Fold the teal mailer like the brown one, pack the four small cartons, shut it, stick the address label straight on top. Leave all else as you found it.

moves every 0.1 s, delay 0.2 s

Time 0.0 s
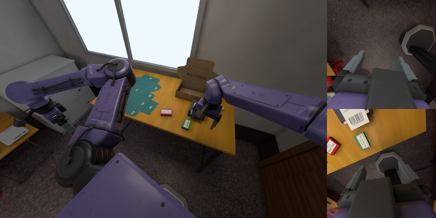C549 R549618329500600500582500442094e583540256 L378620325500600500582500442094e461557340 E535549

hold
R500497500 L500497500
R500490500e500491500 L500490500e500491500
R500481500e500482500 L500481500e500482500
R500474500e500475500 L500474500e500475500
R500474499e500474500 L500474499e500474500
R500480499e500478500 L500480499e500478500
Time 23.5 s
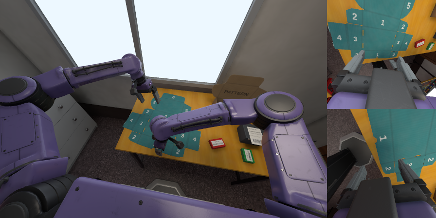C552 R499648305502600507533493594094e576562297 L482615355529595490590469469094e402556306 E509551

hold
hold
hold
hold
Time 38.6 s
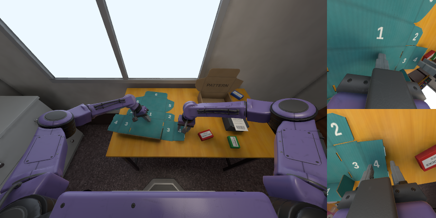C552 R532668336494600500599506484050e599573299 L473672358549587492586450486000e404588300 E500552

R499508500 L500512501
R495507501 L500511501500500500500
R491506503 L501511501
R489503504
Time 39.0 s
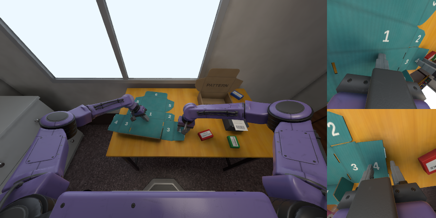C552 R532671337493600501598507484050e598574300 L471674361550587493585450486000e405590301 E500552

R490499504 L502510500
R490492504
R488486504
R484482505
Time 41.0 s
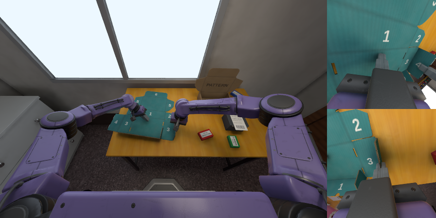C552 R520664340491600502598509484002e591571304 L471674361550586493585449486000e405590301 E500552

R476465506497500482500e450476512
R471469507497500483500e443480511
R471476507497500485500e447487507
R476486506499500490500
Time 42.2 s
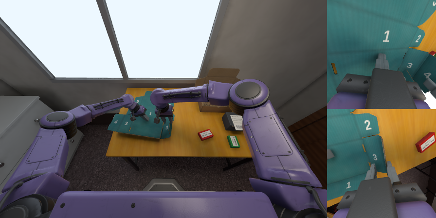C552 R507649341524597496596476484048e563562309 L471674361550586492585449487000e405590301 E500552

R515505547501500509500e515518502
R518513553502500513500e519524502
R518520553502500514500e517529501
R514531544503500514500e513532501
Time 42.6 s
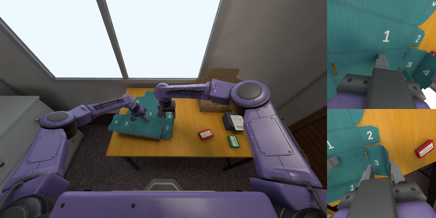C552 R511647351519598497597481484050e565563309 L471674361550586493585449487000e405590301 E500552

R508543531503500514500
R503550518502500513500
R501548510502500511500
R500534505
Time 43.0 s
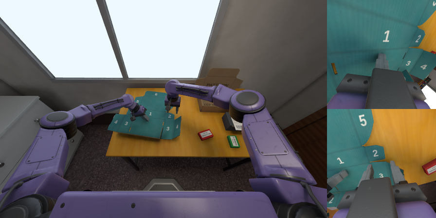C552 R515654365505600499599495484050e569574310 L471674361550586492585449487000e405590301 E500552

hold
hold
hold
hold
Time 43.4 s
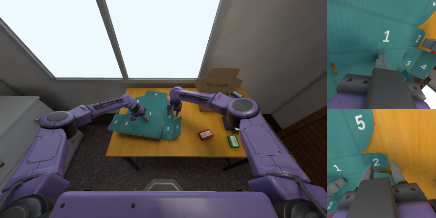C552 R516668368493600501598507484050e570582309 L471674361550586492585449487000e405590301 E500552

R500502502
R500508502
R499517502
R499522502
R499519502e496514498
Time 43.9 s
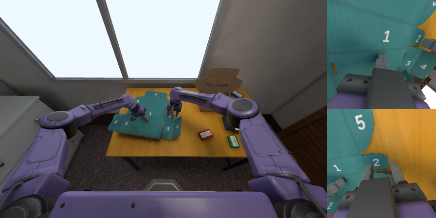C552 R516669368493600501598507484050e570582309 L471674361550586492585449487000e405590301 E500552

R498512503e497510498
R494507503
R492504504
R491503504
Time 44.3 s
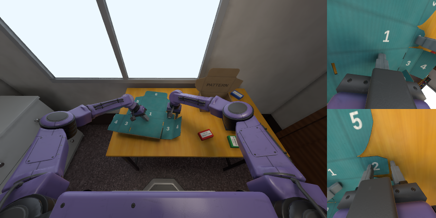C552 R516675368493600501598507484051e569586309 L471674361550586492585449487000e405590301 E500552

R492501503
R495497503
R494491503
R493483503
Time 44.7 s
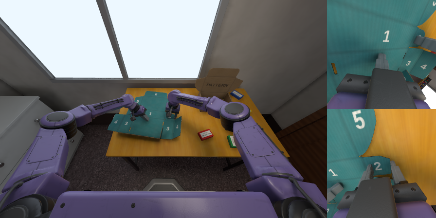C552 R514675368495600501598506484051e566587309 L471674361550586493585449487000e405590301 E500552

R489477503
R484472504
R478472504
R471474506
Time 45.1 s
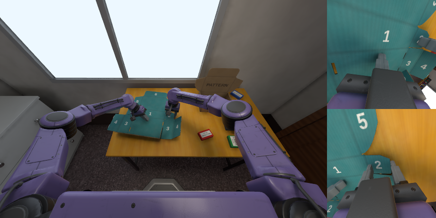C552 R513670369494600501598506484052e566584310 L470674361550586493585450487000e404590301 E500552

R465479507e476498500
R460487507e467504499
R458496508500500504500
R458506508501499508500
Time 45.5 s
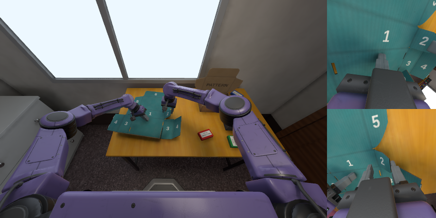C552 R505659370495600501599505484051e561579311 L470674361550587493585450487000e404590301 E500552

R462516507502499512489
R471526506502500515500
R480526506503500517480
R489527504503500518500
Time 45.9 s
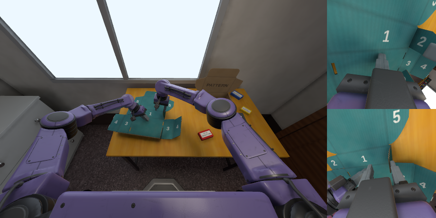C552 R492659372489599502598511484050e551583309 L471674361550586493585449487000e405590301 E500552

R494526503502500515500
R496522503501500510500
R497515503
R498509502
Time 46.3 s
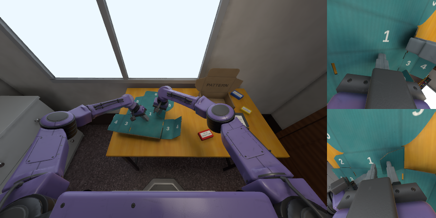C552 R487667373470595505594531485030e554589309 L471674361550586493585449487000e405590301 E500552

hold
hold
hold
R497499492500500500490
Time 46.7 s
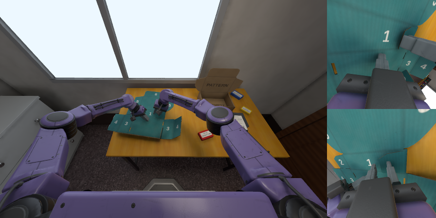C552 R486671373466594505593535485030e554592308 L471674361550586493585449487000e405590301 E500552

R494495482500500499470e518491504 L500509500
R491490469e528484504 L498500501
R490490461 L492489501500500502500
R491497455499500497500 L476474497502500505500e478480492
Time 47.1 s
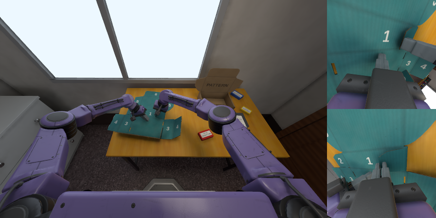C552 R486670371466594506593534485007e557590308 L471674361550586493585449487000e405590301 E500552

R491507452498500493500 L461460490504500509500e463467481
R493514458498500489500 L453453477506499512500e454460472
R494517469497500487500 L453454466506499514500
R497516483498500487500 L458457457506499514500
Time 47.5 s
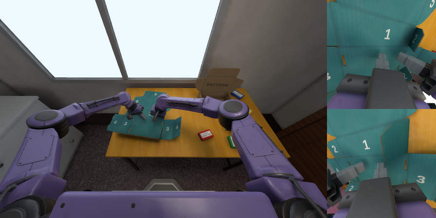C552 R482668357468595506593532485000e563583308 L466669359547588493587452486000e398584296 E500552

R498514492498500489500 L462462450505499515500e458471453
R500513497 L463473443505499515500
R500513498 L463484437505499515500
R501512499 L463496435505500514500
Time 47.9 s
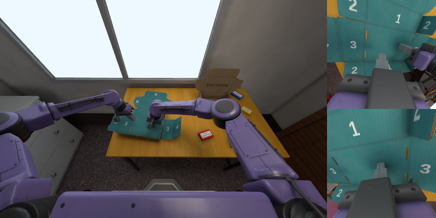C552 R481674347484599503597517484000e556583309 L449652346531595502594470484000e383571284 E500552

L464508437505500514500
L468529452504499514500
L474546469504499513500
L485555493502499509500
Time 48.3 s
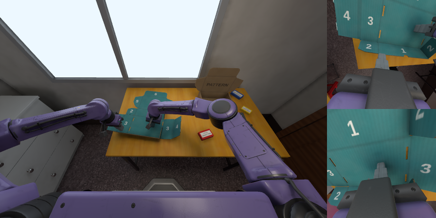C552 R480674348486599503598515484000e553583309 L436648325514599509598487484000e371569265 E500552

L494552511502500505500e509507527
L491536524504500501500e507506521
L484518529506500499500e502505505
L481505534506500498500e499503500
